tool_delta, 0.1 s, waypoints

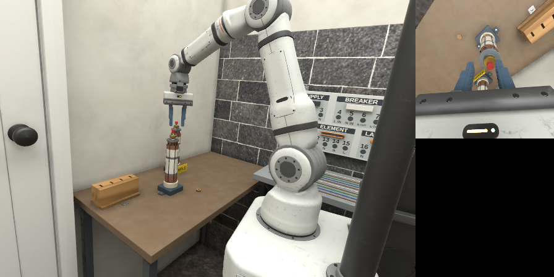R -112 148 871, 0 100 0, -97 0 -26, 36. Base. Camera 450, 2 23 97, 100 -9 0

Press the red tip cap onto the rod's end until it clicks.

R561465470499500500500 B500500500
